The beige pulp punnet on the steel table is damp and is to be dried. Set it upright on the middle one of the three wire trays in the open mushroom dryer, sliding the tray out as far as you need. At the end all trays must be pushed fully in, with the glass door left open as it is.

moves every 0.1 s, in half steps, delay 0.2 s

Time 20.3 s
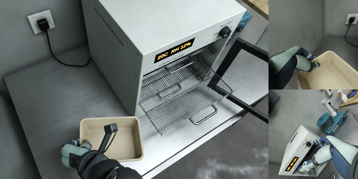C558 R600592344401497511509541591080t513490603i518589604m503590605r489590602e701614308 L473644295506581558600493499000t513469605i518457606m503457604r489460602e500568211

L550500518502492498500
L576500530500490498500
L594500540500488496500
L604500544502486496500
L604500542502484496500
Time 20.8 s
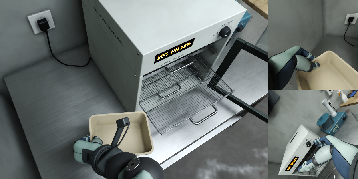C558 R600592344401497511509541591080t513490603i518589604m503590605r489590602e701614308 L482644299504581559600492504000t513469605i518457606m503457604r489460602e505564219

L604500540502484494500
L602500540502484494500
L600500540502486494500
L598500542502486494500e572514560
L592502548502486494500
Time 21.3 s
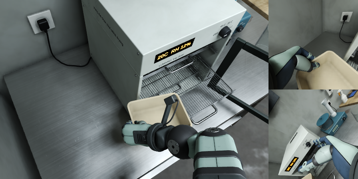C558 R601592344401497511509541591080t513490603i518589604m503590605r489590602e701614308 L510644312499580560598488518000t513469605i518457606m503457604r489460602e528559241

L574506552502488496500
L538510558502492498500
L502514560
L482518554
L474520544
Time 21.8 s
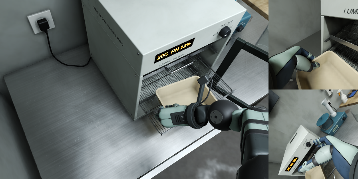C558 R601592345401497511509541591080t513490603i518589604m503590605r489590602e701614308 L531646328495579561594484529000t513469605i518457606m503457604r489460602e546567258

L480522528
L488522516e488526522
L494520504e482524518
L498518498e484518514
L498510496
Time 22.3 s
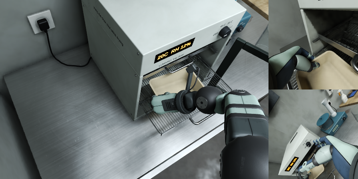C558 R600592344401497511509541591080t513490603i518589604m503590605r489590602e701614308 L527652337495579561594484529000t513469605i518457606m503457604r489460602e545573264

L500508498500500498500
hold
hold
hold
Le492512506
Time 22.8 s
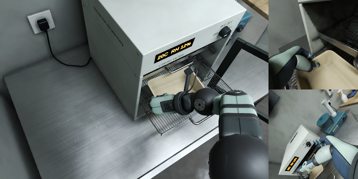C558 R601592344401497511509541591080t513490603i518589604m503590605r489590602e701614308 L526653337495579562594483529000t514469605i518457606m503457604r489461602e542575265

Lt499488496e480518510
L500506498t499492497i500506498e478520510
Lt500498499i500502499r500501500e486512506
L502504498t500501500i500499500r500499500
Lm500499500
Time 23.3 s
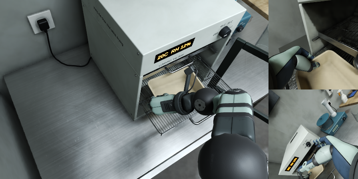C558 R601592344401497511509541591080t513490603i518589604m503590605r489590602e701614308 L526653337495579562594483529000t513469604i518457606m503457604r489461602e539577266

Lt500499500i500497501m500498500r500498500
Lt500500499r500498500
L500494496t500502499i500492501m500496500r500496500
L500474494t499507500i500489500m500492501r500491500
L506454486500502502500t499510500i500486500m500489501r500486501
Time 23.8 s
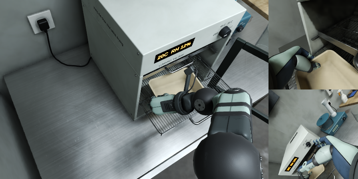C558 R601592345401497511509541591080t513490603i518589604m503590605r489590602e701614308 L527654338495579561594483529003t514471605i518456606m503456604r489459602e538577266

L522450466498512504500t499511500i500487498m500488501r500484500e516454464
L538456446496520508500t500510500i500488499m500488501r501489500e520446454
L550474430494528512500t500506500i500493499r500490500e516452454
L556494422494532512500t500502500r500494500
L558502422494534512500
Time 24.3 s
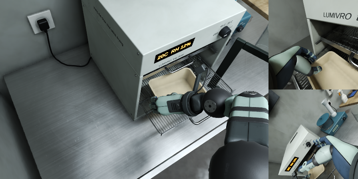C558 R600592344401497511509541591080t513490603i518589604m503590605r489590602e701614308 L531644332497580560597487522030t513483604i518440605m503441605r489442602e541568259

L556508424494534512500
L548526434494530510500
L538546448494522508500
L520564474496512504500
L502568496
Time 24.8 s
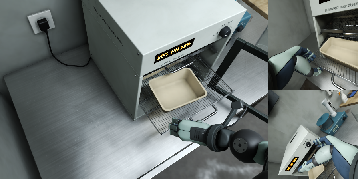C558 R600592344401497511509541591080t513490603i518589604m503590605r489590602e701614308 L547648311506583555600499490036t513485604i518436605m503437606r489436602e547561251

L486548518
L478522530502498500500e478530530
L470508540510494500500e474528526
L462502552518490500500
L458502564522486500500
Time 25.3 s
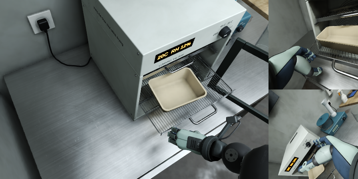C558 R601592345401497511509541591080t513490603i518589604m503590605r489590602e701614308 L547660313507584554599500488035t513485604i517438605m503437606r489436602e547568259

L454502570526484500500i501494501e494536532
L452502572528484500500i501493501e488544534
L452502570528484500500i501493501e482550534
L452502566528482500500i501492501e488550532
L456502560524484500500i501492501
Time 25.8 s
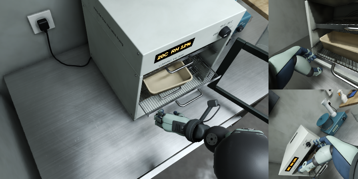C558 R601592345401497511509541591080t513490603i518589604m503590605r489590602e701614308 L535660332498570572600501501034t513485604i517440605m503437606r489436602e543580269

L466502550516490500500i501491501
L474500538508496500500
L480498526i501492501
L484498518e484512504
L490498512
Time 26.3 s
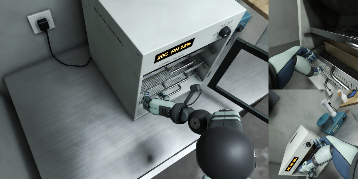C558 R601592344401497511509541591080t513490603i518589604m503590605r489590602e701614308 L526661346491558581599500511036t513485604i518437605m503437606r489436602e543587273

L492500512
Li502489501
Li503488501
Li503487501
L492500514502502498500i503486501
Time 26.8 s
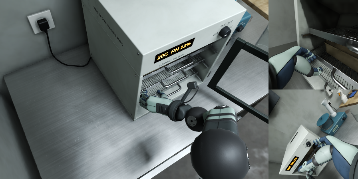C558 R601592343401497511509541591080t513490603i518589604m503590605r489590602e701614308 L524660347490558581599501512034t513485604i516441605m503437606r489436602e541588274

L490500518i504485502
Li504484502
Li504483502
Li505482501
Li505481501
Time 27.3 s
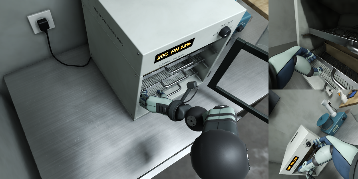C558 R601592343401497511509541591080t513490603i518589604m503590605r489590602e701614308 L524660347490558581599500512034t513485604i516441604m503437606r489436602e540589274

L494500514t500501500i506479501m500498500r500499500
L502500500t500505500i507474500m500495500r500495500
L512496482t500508500i508469498m500492500r500492500
L520490456t500511500i508467495m500490500r500490500
L526484432t500511500i506470492m500489500r500489500
L530474416t500512500i499492497m500489499r500489500e522458478
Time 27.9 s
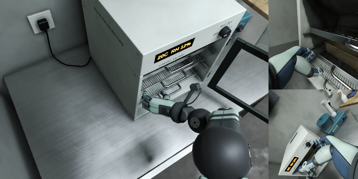C558 R601592345401497511509541591080t513490603i518589604m503590605r489590602e701614308 L527660345490558581599500512052t513491604i521421606m503430606r489430602e541588273

L526466410t500512500i494506503m500489500r500489500
L522464416500500502500t500511499i494508504m500489500r500490500
L516470430m500492500r500493500
L510478450i498503501r500496500
R496500500 L504486468
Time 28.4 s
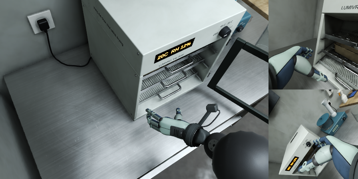C558 R601592344401497511509541591080t513490603i518589604m503590605r489590602e701614308 L533653324491557581599500511081t512509604i519409604m503413606r489413603e545577267

L500494482
hold
hold
hold
hold
L500498496
